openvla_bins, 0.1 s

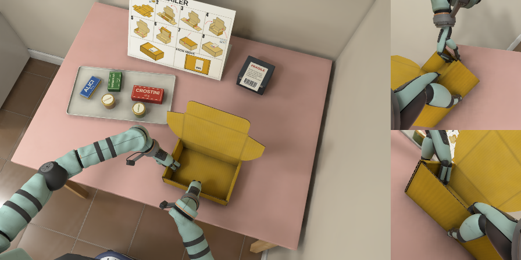R -5 228 1293, 3 33 94, 41 -87 29, 0, tips 12 33 104, 18 41 105, 3 43 104. L -105 138 1329, 5 40 91, -94 -30 18, 11, tips 14 -43 102, 17 -67 105, 3 -68 105. Base. Camera 2080, 0 -38 -93

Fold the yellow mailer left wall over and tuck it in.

128 128 128 128 128 128 0 128 128 128 128 128 128 128 128 128 128 128 128 128 128 128 0 128 128 128 128 128 128 128 128 128 128 128 128
